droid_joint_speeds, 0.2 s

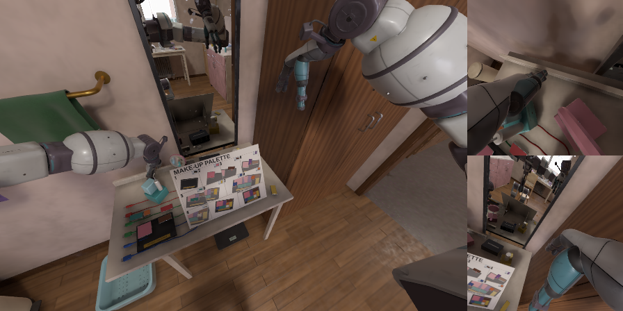R joints 81 64 -40 121 -112 96 -135, 613 -323 534, 0 0 -100, 100 0 0, 119, tips 21 -14 152, 30 130 154, 6 130 155. L joints 98 37 -116 80 82 -63 113, 748 217 64, -20 -44 -88, -37 -79 48, 35, tips 73 -128 92, 37 -177 120, 7 -190 125. Torso joints 538. Base. Camera 147 -19 759, 70 -16 -70, -22 -97 0

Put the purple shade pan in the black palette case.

[0.00, 0.00, 0.00, 0.00, 0.00, 0.00, 0.00, 0.00, 0.000, 0.000, 0.000, 0.000, 0.000, 0.000, 0.000, 0.000, 0.000, -0.05, -0.01, 0.07, -0.14, 0.07, -0.08, 0.43, 0.71, 0.000, 0.000, 0.000, 0.000, 0.000, 0.000, 0.000, 0.000, 0.000, 0.000, 0.000, 0.000, 0.00]
